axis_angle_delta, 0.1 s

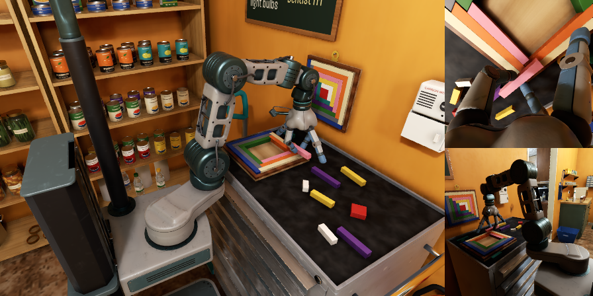R 577 69 1022, 5 -3 -100, 100 4 5, 16, tips 0 -18 157, 117 0 144, 0 17 156, -115 0 145. Base. Camera -34 -585 1567, 35 77 -54, 90 -43 -2

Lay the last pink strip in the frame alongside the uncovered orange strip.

position: -2.6 5.5 -0.1; rotation: -0.24 -0.95 0.17 2.9; gripper: 1.4; thumb: 0.0 0.1 0.0; index: 0.2 0.0 -0.2; middle: 0.0 -0.1 -0.1; ring: 0.0 0.0 0.0
base: 0.0 0.0 0.0
